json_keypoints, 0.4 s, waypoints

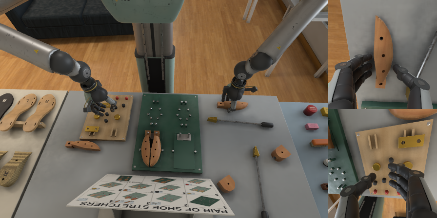R 315 -182 75, 2 16 -99, -3 -99 -16, 28, tips 0 -24 145, 23 22 146, 0 22 146, -23 22 146. L 214 394 3, 0 0 -100, 100 -2 0, 48, tips 0 34 144, 23 -32 147, 0 -32 146, -23 -32 147. Base. Camera 783 118 775, -57 -5 -82, -5 100 -2
{"right": {"points": [313.0, -201.3, 193.9, 315.5, -158.5, 79.2, 314.3, -205.9, 71.6], "thumb": [0.0, -23.7, 144.5], "index": [23.0, 21.7, 146.4], "middle": [0.0, 22.1, 146.3], "ring": [-23.0, 21.9, 146.0]}, "left": {"points": [214.2, 393.9, 122.9, 248.0, 393.4, 2.9, 180.2, 394.6, 2.9], "thumb": [0.0, 33.7, 144.4], "index": [23.0, -32.1, 146.6], "middle": [0.0, -31.8, 146.5], "ring": [-23.0, -32.1, 146.6]}, "base": [0.0, 0.0, 0.000]}

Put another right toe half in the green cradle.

{"right": {"points": [313.3, -201.3, 193.7, 315.7, -158.6, 79.1, 314.4, -206.0, 71.4], "thumb": [0.0, -23.8, 144.7], "index": [23.0, 21.6, 146.4], "middle": [0.0, 22.2, 146.3], "ring": [-23.0, 22.0, 146.0]}, "left": {"points": [215.1, 394.2, 122.2, 244.6, 393.7, 2.2, 185.4, 394.8, 2.3], "thumb": [0.0, 30.2, 144.4], "index": [23.0, -27.6, 146.6], "middle": [0.0, -26.8, 146.5], "ring": [-23.0, -27.6, 146.6]}, "base": [-0.1, -0.1, 0.000]}
